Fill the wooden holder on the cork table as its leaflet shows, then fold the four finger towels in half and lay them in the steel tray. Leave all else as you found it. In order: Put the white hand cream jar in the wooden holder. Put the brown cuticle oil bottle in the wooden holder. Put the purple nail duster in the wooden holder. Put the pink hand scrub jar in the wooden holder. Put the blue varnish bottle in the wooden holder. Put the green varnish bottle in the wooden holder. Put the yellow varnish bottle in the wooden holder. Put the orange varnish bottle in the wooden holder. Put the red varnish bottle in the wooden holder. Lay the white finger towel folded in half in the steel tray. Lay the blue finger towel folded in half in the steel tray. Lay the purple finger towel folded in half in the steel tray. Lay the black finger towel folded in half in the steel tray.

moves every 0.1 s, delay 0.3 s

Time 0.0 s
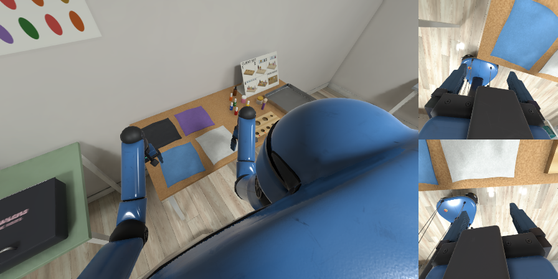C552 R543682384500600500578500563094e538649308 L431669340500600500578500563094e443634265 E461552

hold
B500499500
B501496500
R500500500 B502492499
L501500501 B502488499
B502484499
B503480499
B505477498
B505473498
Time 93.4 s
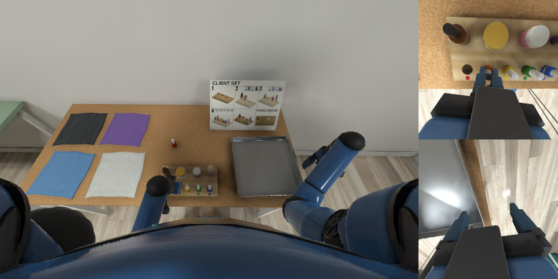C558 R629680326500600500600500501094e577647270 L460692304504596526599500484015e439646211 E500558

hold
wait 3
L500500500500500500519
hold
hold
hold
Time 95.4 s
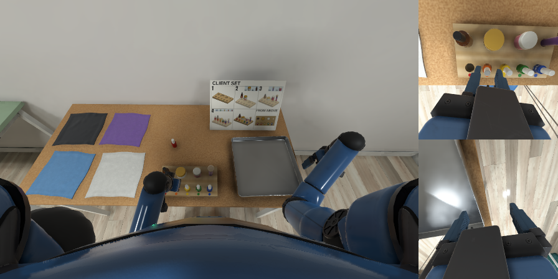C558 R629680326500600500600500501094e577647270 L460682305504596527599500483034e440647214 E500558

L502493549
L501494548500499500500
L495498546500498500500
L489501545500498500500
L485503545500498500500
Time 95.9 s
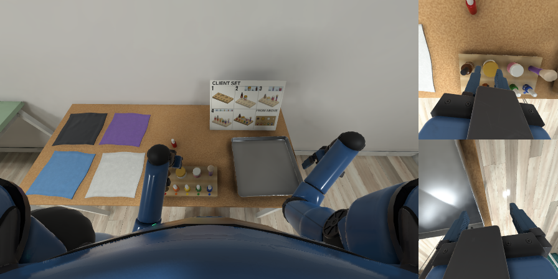C558 R628680326500600500600500501094e577647270 L461676331504597526599500486034e447653247 E500558

L482505546500498500500
L481506545500498500500
L483507542500498500500
L487510533
L491512522500499501500
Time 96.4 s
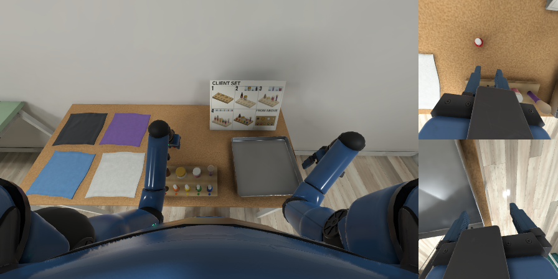C558 R628680326500600500600500501094e577647270 L455677354503597525599499489034e448651265 E500558

L495513510
L499512502
L500507499
hold
hold
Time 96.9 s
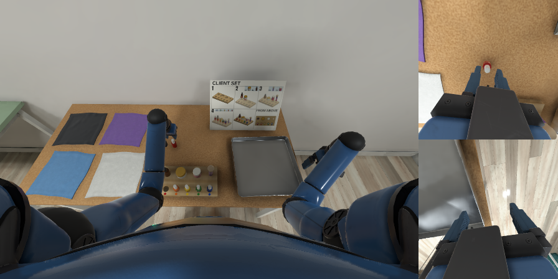C558 R629680326500600500600500501094e577647270 L448683369502597524600500491034e447647278 E500558

hold
L500503500
L500507499
L500511499
L500513500
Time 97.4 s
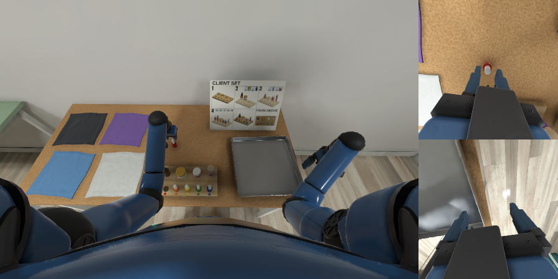C558 R629680326500600500600500501094e577647270 L448685369502597524600500492034e447647277 E500558

L500513500
L500512499
L500510499500499500500
L500506500
L500502500
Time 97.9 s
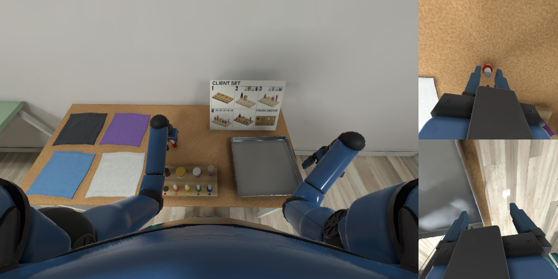C558 R629680326500600500600500501094e577647270 L448691369502597524600500492034e447648276 E500558

hold
L500500500500500500466
hold
hold
hold
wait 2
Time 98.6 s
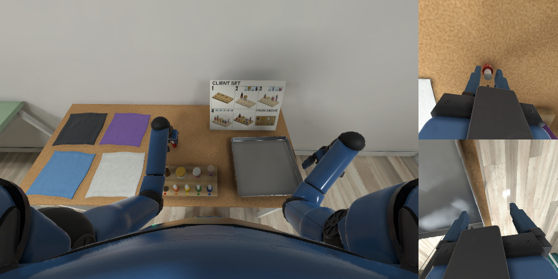C558 R629680326500600500600500501094e577647270 L448694369502597524600500492034e447648276 E500558

hold
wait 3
L500492500
L500484499
L498477497
L495475492
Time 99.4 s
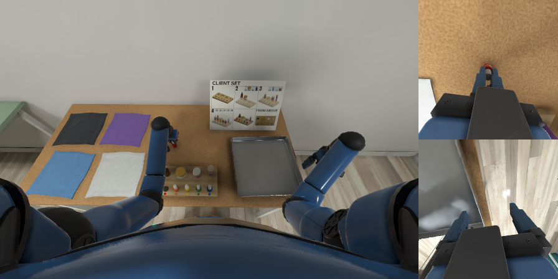C558 R629680326500600500600500501094e577647270 L448694369502597524600500492015e447648276 E500558

L489480480
L482488468
L477494460
L476497458
L476498458500500500500
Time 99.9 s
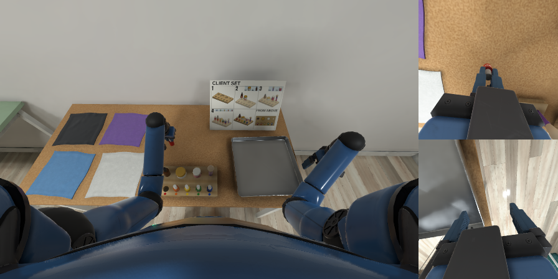C558 R628680326500600500600500501094e577647270 L446683364502597524600500492015e446649273 E500558

L476498458
L478498457
L482498456
L490499454
L498500453
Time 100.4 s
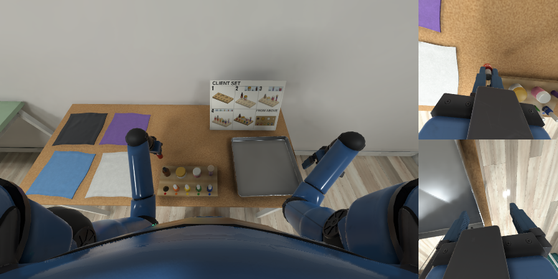C558 R629680326500600500600500501094e577647270 L432680340502597525600500492015e446653250 E500558

L506500455
L514500460
L527501468
L536502475
L532504481
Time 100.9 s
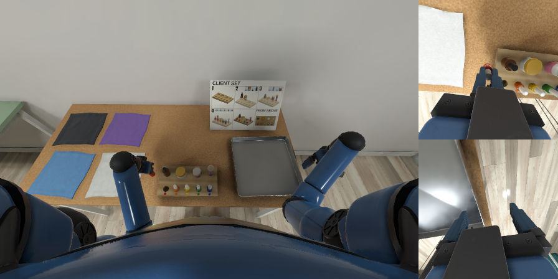C558 R629680326500600500600500501094e577647270 L430680317502597525600500492015e452652232 E500558

L524507487500501499500
L513510493
L505510498
L501506500
hold
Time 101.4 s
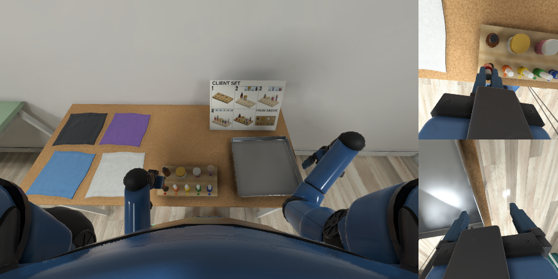C558 R628680326500600500600500501094e577647270 L445682304502597525600500492015e450647213 E500558

hold
hold
L500501500
L500503500
L501505500
L501505500
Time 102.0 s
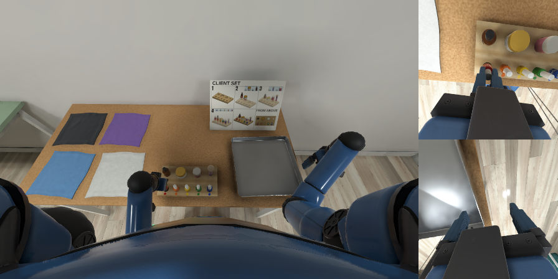C558 R628680326500600500600500501094e577647270 L446685304502597525600500492015e449646212 E500558

L500505500
L500505500
L500506500
L500505500
L500505500
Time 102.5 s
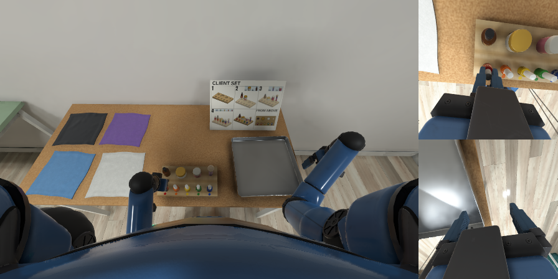C558 R628680326500600500600500501094e577647270 L446687304502597525600500492015e449646211 E500558

L500505500
L500505499
L500505499
L500505500
L500504500
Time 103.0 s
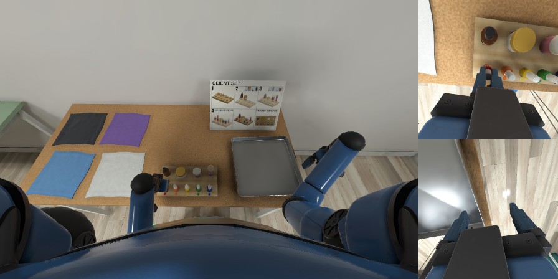C558 R629680326500600500600500501094e577647270 L446690304502597525600500492015e449646211 E500558

L500502500
L500502500
L500502500499500500500
L500500500500500500500
L500500500500500500500
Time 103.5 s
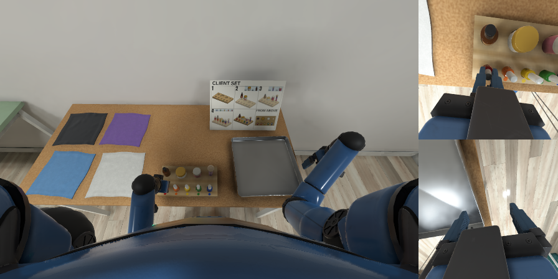C558 R628680326500600500600500501094e577647270 L446692304502597525600500492015e449646210 E500558

hold
hold
hold
hold
L500500500500500500519
hold
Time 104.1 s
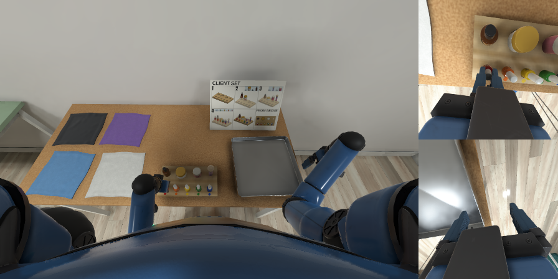C558 R629680326500600500600500501094e577647270 L446692304502597524600500492015e449646210 E500558

hold
hold
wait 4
R494499501500498500500 L500492500
R488499502501495499496 L500484500
R481499503502492498500 L500475500
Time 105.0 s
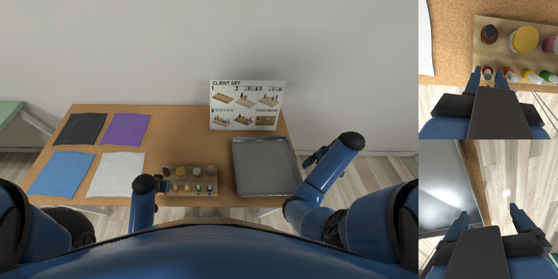C558 R629680326500600500600500501094e577647270 L446692304502597524600500492034e449646210 E500558

R474498504502489498493 L500469501500501501500
R468497506502487498500 L503472505500506502500
R464497507502485498496 L506479510500511503503
R463496507502484498500 L507486514500513504500
R463495506503484498497 L508489515500515504504
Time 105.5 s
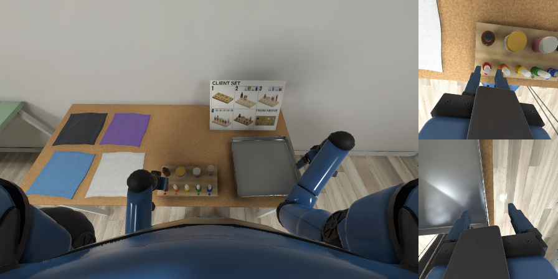C558 R619679328503600503599497515087e572649268 L447680304502597525599501490034e448647213 E500558

R463495506503485498500 L509490515501516505500
R463496506502485498496 L509490515501516505504
R463496506502484498500 L509491515501516504500
R462496506502484498497 L510493515501515504500
R462496507502485499500 L511496515501515505500
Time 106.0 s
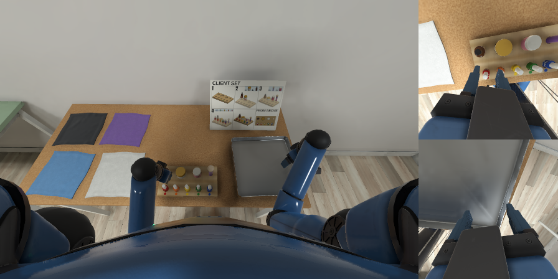C558 R598677331506599509590491543076e563651261 L451673312500597525593509463040e446650224 E500558

R463496507503485499496 L512498515501516505500
R463496507503484498500 L513498515501516505500
R462496506502484498497 L513498515501516504503
R462496506502485498500 L512499515500515504500
R463496507503485498496 L512499515501515505505
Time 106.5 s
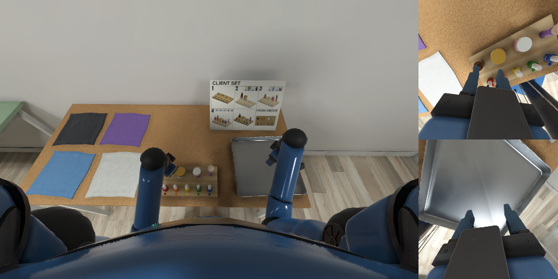C558 R577675334507599515573485567069e558652256 L457670320499596527576518438039e445652234 E500558

R463496507503484498500 L513499516501516505500
R462496506502484499497 L513499515501516504506
R462496507502485499500 L512498515501515504500
R462496507503485498496 L512498515501515504500
R462496507503484498500 L513499515501516505500
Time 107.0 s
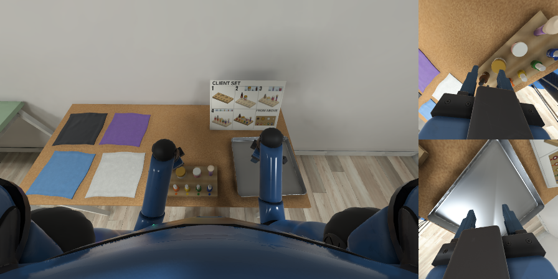C558 R556673338506598521549478585059e555653254 L464670329499596528552525418046e447653244 E500558

R462496506502484498497 L513499515501516505500
R462496506502485498500 L513499515501516504503
R464496507503485498500 L512499515501515504500
R468496506502487499500 L510498513501513504500
R473496504502489499497 L509499510501511503500
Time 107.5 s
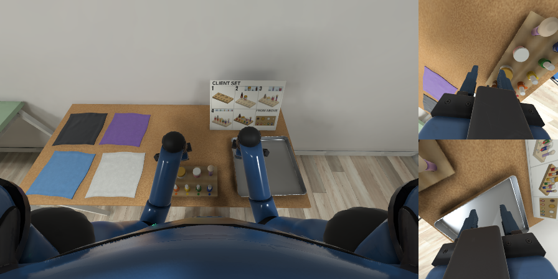C558 R533670342503596528518472594052e551652258 L472669338499595530520529407048e450652254 E500558

R482498502501492499500 L506499507500508502500
R489499501501495500500 L504499504500504501500
R495499501 L502499502501502501500
hold
L500500500500500500500
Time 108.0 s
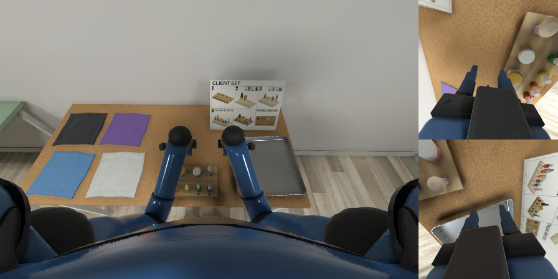C558 R521669344500595531500469595049e549651261 L476669343500595531502531405048e452652259 E500558

hold
hold
B500503500
B500509500
B500516500
B499522500
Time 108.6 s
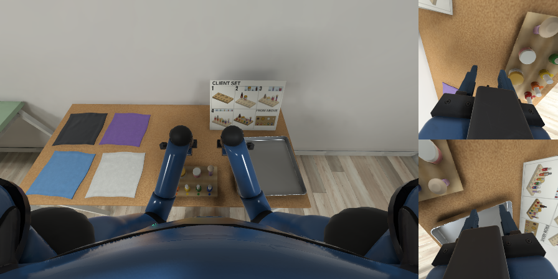C558 R520669344500595531499469595049e549651261 L476669344499595531501531405048e452652260 E500558

R496499500 B499528500
B499533499
B500538499
B499543500
B499548500
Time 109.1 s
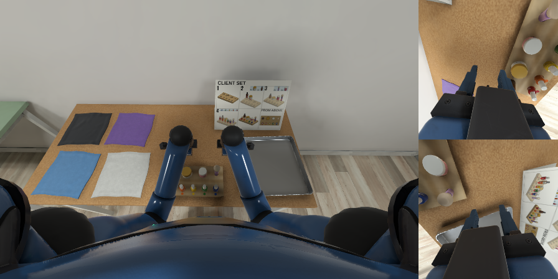C558 R520669344499595531500469595049e548651261 L476669344499595531501531405048e452652259 E500558

B499552499
B499555499
B498557500
B499559500
B499560499
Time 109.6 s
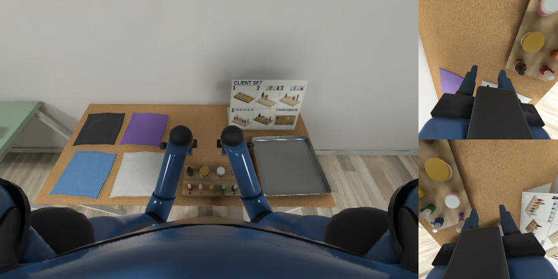C558 R520669344499595531500469595049e545651261 L476669344499595531501531405048e449652259 E500558

B499561499
B498561499
B499560499
B499558500
B499556500
